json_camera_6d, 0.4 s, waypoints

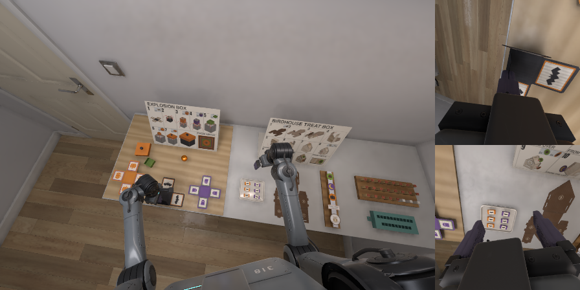R 247 101 806, 0 36 93, 98 -19 7, 94. L -319 298 853, -5 61 79, 14 -78 61, 0. Base. Camera 990, 0 -36 -93
{"right": {"position": [0.247, 0.101, 0.806], "rotation": [-0.202, -0.913, 0.354, 0.979, -0.189, 0.072], "gripper": 0.094}, "left": {"position": [-0.319, 0.298, 0.853], "rotation": [-0.989, -0.143, 0.048, 0.142, -0.780, 0.609], "gripper": 0.000}, "base": [0.000, 0.000, 0.000]}

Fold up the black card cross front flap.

{"right": {"position": [0.247, 0.101, 0.806], "rotation": [-0.202, -0.913, 0.355, 0.979, -0.189, 0.073], "gripper": 0.094}, "left": {"position": [-0.310, 0.275, 0.885], "rotation": [-0.988, -0.144, 0.053, 0.138, -0.691, 0.709], "gripper": 0.000}, "base": [0.000, 0.000, 0.000]}
